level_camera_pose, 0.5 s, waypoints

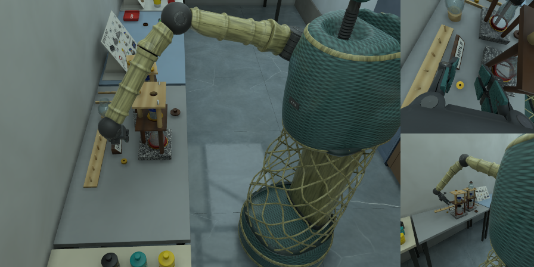R -339 1076 1099, -4 80 60, 100 0 7, 47. Base. Camera 1972, 2 69 72, 100 -2 0
R415769525496580560600500507047 B500500500

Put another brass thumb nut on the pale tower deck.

R416797521496567574600500505047
